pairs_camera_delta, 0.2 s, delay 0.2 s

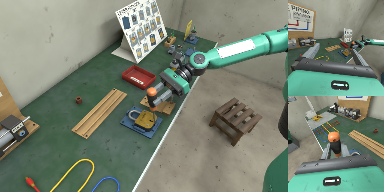R 32 9 691, -79 60 -13, -54 -57 63, 32. L -109 205 294, -22 -64 73, 97 -22 11, 110. Base. Camera 675, 7 -71 -70

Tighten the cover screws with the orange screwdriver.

R: position x=+0 y=+0 z=+0 rotation rx=-0.5 ry=+5.0 rz=+4.8 grip=-32 | L: position x=+0 y=+0 z=+0 rotation rx=+0.1 ry=+0.0 rz=+0.0 | base forward=+0 left=+0 turn_left=+0.0
